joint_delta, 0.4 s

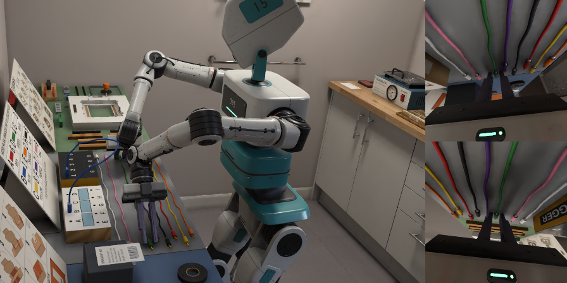R joints 103 18 -131 91 -93 96 -20, 467 -296 17, -1 -71 -71, 100 -2 0, 20. L joints 103 14 -132 88 -91 95 -21, 475 274 17, 0 71 -71, -100 0 0, 20. Torso joints 352. Base. Camera 768 1420 840, -34 -86 -39, -94 33 10

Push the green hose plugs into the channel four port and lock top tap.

R498500500496502498494480 L499503501500500497497480 B500500500
